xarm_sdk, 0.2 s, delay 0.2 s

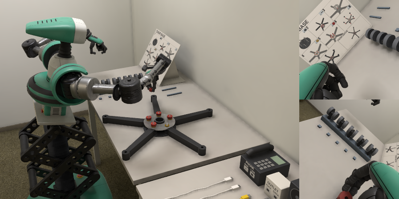R 513 -99 142, -1 1 -100, -14 99 1, 22, tips 15 26 124, 24 62 125, 6 63 125, -10 43 55, -22 42 51. L 357 460 183, 1 1 -100, -97 26 -1, 21, tips 17 -22 107, 17 -72 108, 7 -44 75, -9 -40 66, -22 -39 60. Base. Camera -94 -1679 954, 31 83 -46, 93 -37 -3
right.set_servo_cartesian([513.5, -99.0, 142.3, 179.2, -0.6, -172.0])
right.set_gripper_position(193)
right.move_thumb(14.6, 25.8, 123.8)
right.move_index(23.5, 62.4, 124.8)
right.move_middle(6.1, 62.8, 124.6)
right.move_ring(-9.8, 43.0, 55.5)
right.move_little(-21.8, 42.1, 50.5)
left.set_servo_cartesian([357.5, 460.2, 182.8, -179.5, 0.8, -104.9])
left.set_gripper_position(186)
left.move_thumb(17.0, -21.8, 106.8)
left.move_index(16.9, -71.6, 107.9)
left.move_middle(6.6, -44.0, 74.8)
left.move_ring(-9.5, -40.3, 65.7)
left.move_little(-21.6, -39.1, 59.8)
base.move(0.0, 0.0, 0.0)

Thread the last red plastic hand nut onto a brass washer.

right.set_servo_cartesian([512.3, -97.1, 143.2, 179.4, -0.5, -172.0])
right.set_gripper_position(58)
right.move_thumb(15.6, 38.5, 120.6)
right.move_index(22.5, 56.4, 122.9)
right.move_middle(5.9, 56.0, 121.7)
right.move_ring(-9.9, 43.2, 55.2)
right.move_little(-21.3, 41.7, 50.9)
left.set_servo_cartesian([356.1, 462.3, 182.1, -179.4, 0.7, -104.9])
left.move_thumb(16.5, -22.4, 107.2)
left.move_index(16.7, -71.0, 107.7)
left.move_middle(6.0, -43.7, 74.5)
left.move_ring(-9.5, -39.6, 65.4)
left.move_little(-21.3, -39.2, 59.2)
base.move(20.8, -28.0, 0.0)
